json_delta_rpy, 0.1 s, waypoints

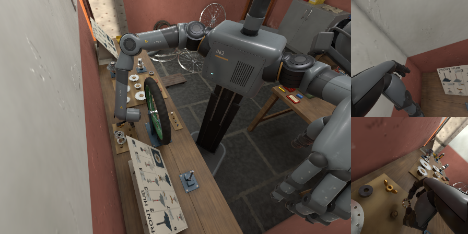R 395 -442 35, 1 0 -100, -52 -85 0, 10, tips 17 27 108, 25 63 109, 6 45 64, -13 42 57. L 560 232 641, 0 0 -100, -100 0 0, 96, tips 17 13 122, 29 -106 123, 6 -107 125, -18 -107 121. Base. Camera 757 111 892, -53 -32 -79, -56 83 5

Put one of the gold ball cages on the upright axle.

{"right": {"position": {"x": 5.9, "y": -3.9, "z": 86.0}, "rotation": {"roll": 0.1, "pitch": 0.1, "yaw": 0.3}, "grip": 0.00, "thumb": {"thumb_x": 1.1, "thumb_y": 5.0, "thumb_z": -1.9}, "index": {"index_x": 0.0, "index_y": -5.0, "index_z": -1.8}, "middle": {"middle_x": 0.0, "middle_y": -0.4, "middle_z": 1.3}, "ring": {"ring_x": 0.0, "ring_y": -0.3, "ring_z": 1.9}}, "left": {"position": {"x": -0.4, "y": 0.6, "z": 0.3}, "rotation": {"roll": 0.0, "pitch": 0.0, "yaw": -0.1}}}
